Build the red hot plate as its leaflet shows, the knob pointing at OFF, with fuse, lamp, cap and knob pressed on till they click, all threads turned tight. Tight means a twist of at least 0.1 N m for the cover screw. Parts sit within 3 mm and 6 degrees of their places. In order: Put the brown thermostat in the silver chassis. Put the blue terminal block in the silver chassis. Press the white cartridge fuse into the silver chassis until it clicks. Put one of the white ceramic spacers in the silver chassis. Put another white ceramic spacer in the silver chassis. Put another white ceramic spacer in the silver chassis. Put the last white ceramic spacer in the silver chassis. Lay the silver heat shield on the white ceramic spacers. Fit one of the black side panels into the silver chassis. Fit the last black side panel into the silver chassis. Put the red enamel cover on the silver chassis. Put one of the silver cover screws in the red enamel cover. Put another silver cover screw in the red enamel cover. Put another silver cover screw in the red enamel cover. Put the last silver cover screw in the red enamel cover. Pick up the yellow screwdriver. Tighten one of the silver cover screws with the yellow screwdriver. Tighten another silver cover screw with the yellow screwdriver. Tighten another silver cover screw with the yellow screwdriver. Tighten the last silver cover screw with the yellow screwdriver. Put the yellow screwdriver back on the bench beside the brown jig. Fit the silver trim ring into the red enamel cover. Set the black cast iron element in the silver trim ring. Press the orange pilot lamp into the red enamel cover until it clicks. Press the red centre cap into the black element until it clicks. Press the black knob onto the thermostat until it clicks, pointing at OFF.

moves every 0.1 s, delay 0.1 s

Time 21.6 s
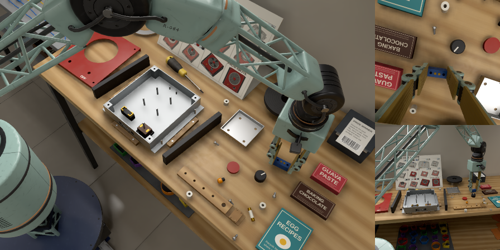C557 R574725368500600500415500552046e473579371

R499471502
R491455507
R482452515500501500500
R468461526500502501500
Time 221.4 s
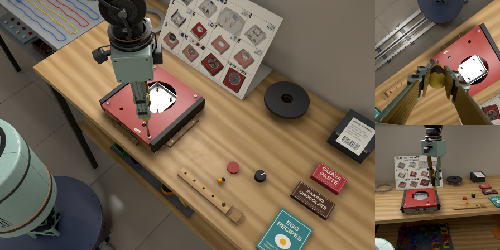C557 R473678386500600500486500599030e384516380

R500505500499488500500
R500505500499508500500
R499503500500528500500
R499502500500538500500
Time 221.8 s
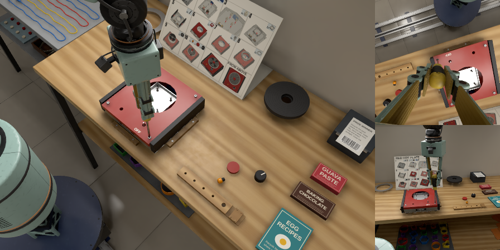C557 R473679386500600500466500594030e385517380

R500502500500540501500
R500502499500541501500
R500502499500538500500
R499502499500524500500
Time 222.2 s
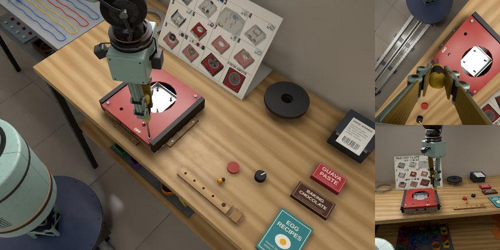C557 R473679386500600500525500597030e385517380

R500502500500509500500
hold
hold
R500502500500516500500
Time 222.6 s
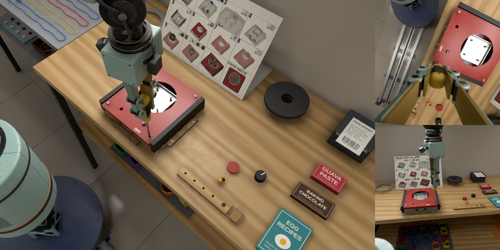C557 R473679386500600500545500589030e385517380

R499502500500531500500
R499502500500537500500
R499502500500535500500
R500502499500521501500
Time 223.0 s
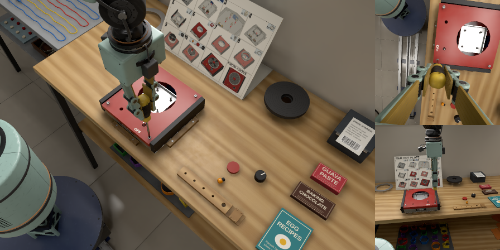C557 R473679386500600500569500572030e384517380

hold
R500502500500501500500
hold
R500502500500501500500
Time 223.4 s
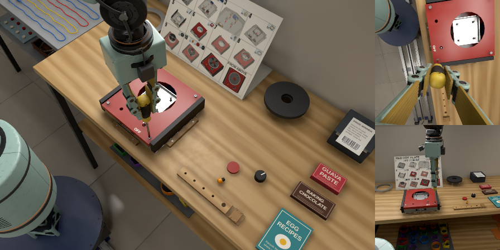C557 R473679386500600500585500552030e385517379

R500502500
R500502500500503500500
R499502500500516500500
R499502500500530500500
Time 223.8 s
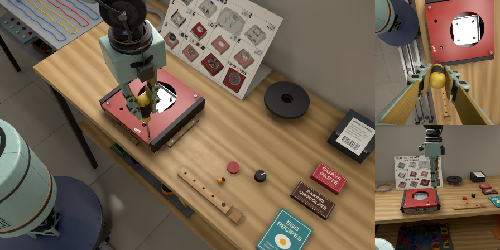C557 R473679386500600500586500551030e384517380

R499502500500536500500
R499502500500534500500
R500502500500521501500
hold
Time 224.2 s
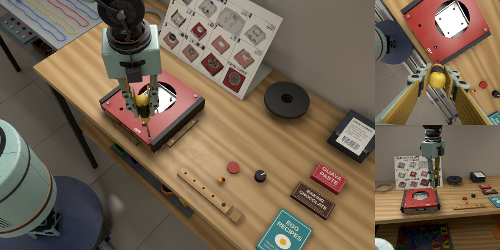C557 R473679386501600500599499511030e384516380

R500502500
hold
R499502500500503500500
R499502500500516500500
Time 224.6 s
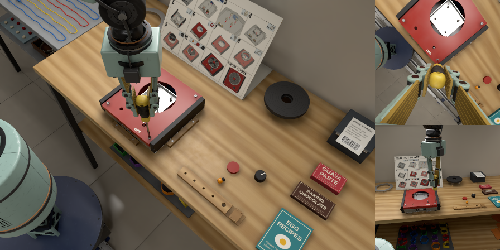C557 R473679386500600500600500499030e384517380

R499502500500530500500
R500502500500536500500
R500502500500534500500
R500502500500522500500
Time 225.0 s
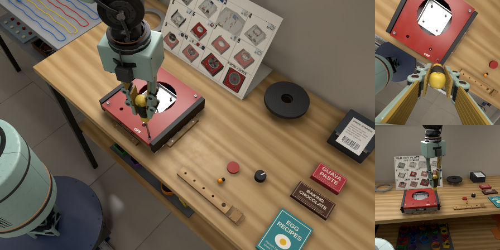C557 R472679386500600500593500463030e384516380

hold
hold
hold
R500502500500516500500
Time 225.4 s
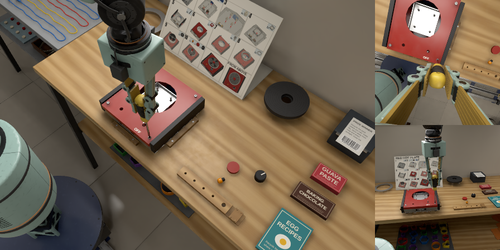C557 R472679386500600500584500446030e384516380

R500502500500531500500
R499502500500536500500
R499502500500535500500
R500502500500522500500
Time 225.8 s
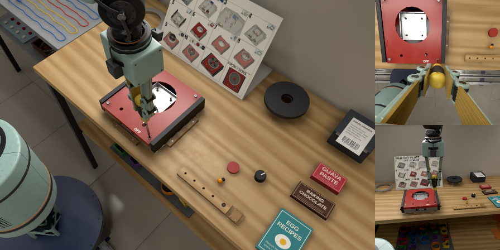C557 R472679386500600500559500420030e384516380

hold
R500502500
hold
hold
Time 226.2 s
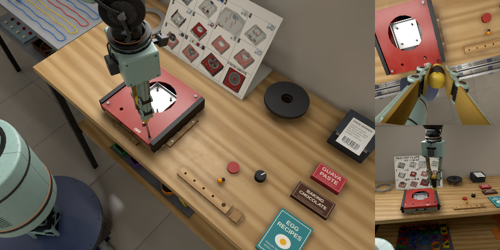C557 R472679386500600500543500410030e384516379

R500499500
R500496500499498500500
R500495500500484500500
R501497500500468500500
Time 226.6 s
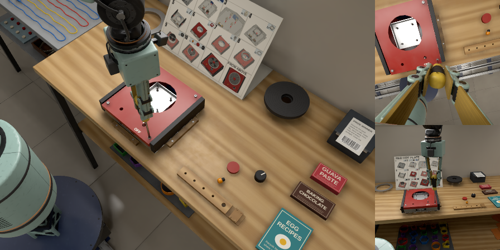C557 R472679386500600500544500410030e383516380

R501500500500460500500
R500500500500460500500
R500500499500460500500
R501500499500460500500
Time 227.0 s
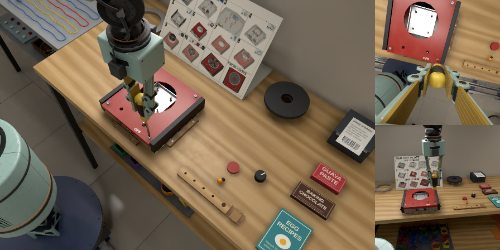C557 R472678386500600500581500441030e383516380

R501500500500460500500
R501499500500460500500
R500499500500460500500
R500500500500461500500
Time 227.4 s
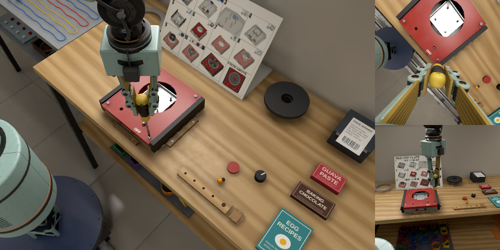C557 R473678386500600500600500507030e383516379

R501500500500460500500
R501500500500460500500
R500500500500460500500
R500500501499460500500
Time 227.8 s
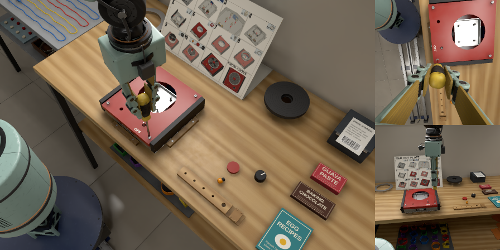C557 R473678386500600500582500557030e384516379

R501500501499460500500
R501500501500460500500
R500500500501460500500
R499500500500460500500
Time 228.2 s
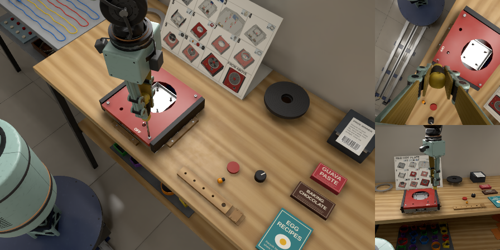C557 R473678386500600500527500596030e384516380

R500500501500460500500
R500500501500462500500
R500503500500477500500
R500506500500496500500
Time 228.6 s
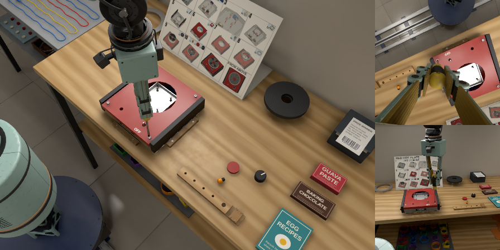C557 R473678386500600500467500594030e384516380

R500505500500516500500
R499502500500532500500
R499502499500540500500
R500502499500541501500
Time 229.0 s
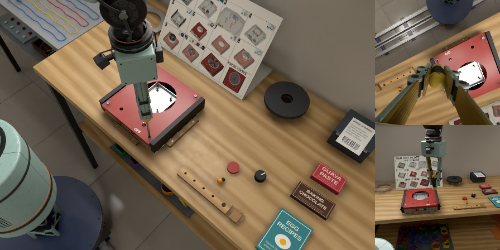C557 R473679386500600500485500599030e385517380

R500502499500541501500
R500502500500533500500
R499502500500517500500
R500502500500505500500
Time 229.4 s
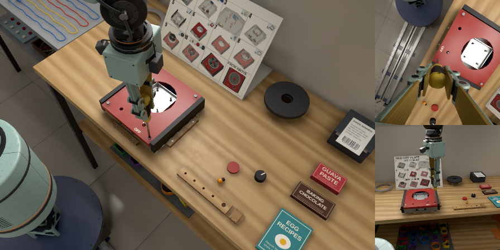C557 R473679386500600500537500593030e385517380

hold
hold
R499502500500516500500
R499502500500532500500
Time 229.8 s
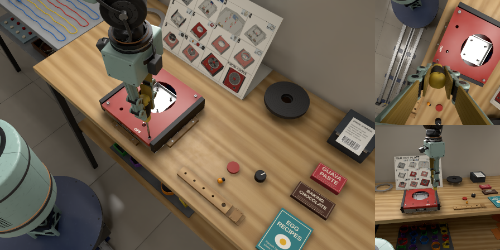C557 R473679386500600500545500589030e385517380

R499502499500537500500
R500502499500534500500
R500502500500521501500
R500502500
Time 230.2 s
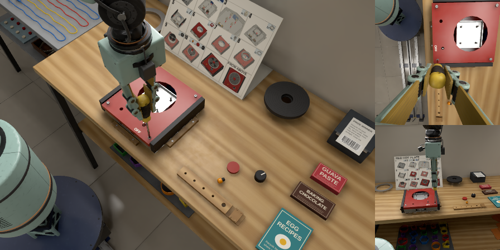C557 R473680386500600500582500557030e384517380

R500502500500501500500
hold
hold
R500502500500516500500
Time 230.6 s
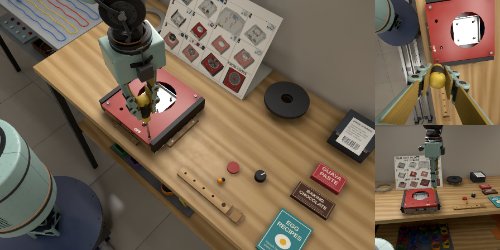C557 R473680386500600500585500552030e385517380

R499502500500532500500
R499502500500537500500
R499502500500534500500
R500502499500521500500
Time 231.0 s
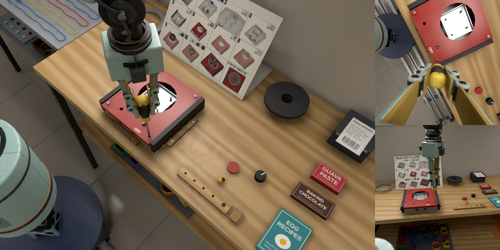C557 R473680386500600500597500524030e384517380

R500502499500508500500
hold
R500502500
R500502500500503500500
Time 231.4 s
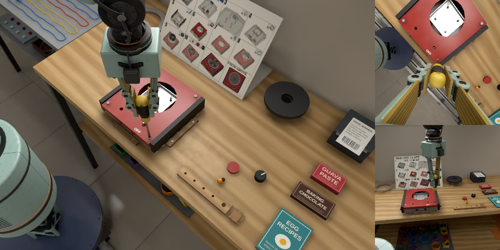C557 R473680385500600500600500499030e384517379

R500502500500516500500
R499502500500529500500
R499502500500535500500
R499502500500535500500
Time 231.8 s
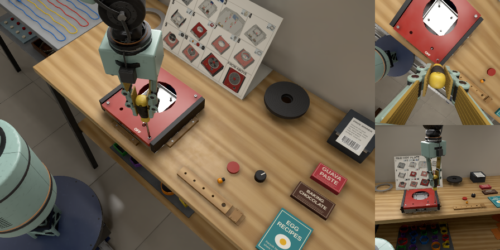C557 R472680386500600500597500476030e384516379

R500502500500522500500
hold
hold
R500502500500516500500
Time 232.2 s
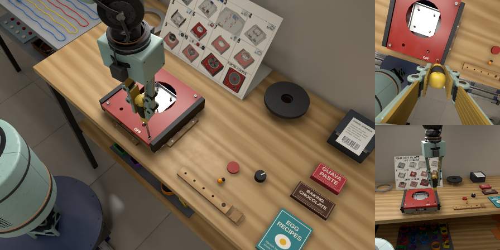C557 R472680386500600500584500446030e384516380

R500502500500532500500
R500502500500537500500
R500502500500535500500
R499502500500522500500
